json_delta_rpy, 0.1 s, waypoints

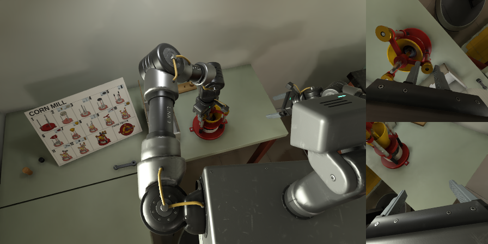R 586 -260 136, 31 54 -79, 87 -50 0, 108. L 533 86 173, 0 0 -100, -65 76 0, 35. Base. Camera -38 243 1128, 49 -6 -87, -7 -100 2

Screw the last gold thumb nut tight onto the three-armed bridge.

{"right": {"position": {"x": -0.2, "y": 0.5, "z": 0.0}, "rotation": {"roll": -0.1, "pitch": 0.1, "yaw": 0.2}}, "left": {"position": {"x": -0.5, "y": 0.3, "z": 0.2}, "rotation": {"roll": 0.0, "pitch": 0.0, "yaw": 6.0}}, "base": {"forward": 0.2, "left": 0.0, "turn_left": 0.0}}
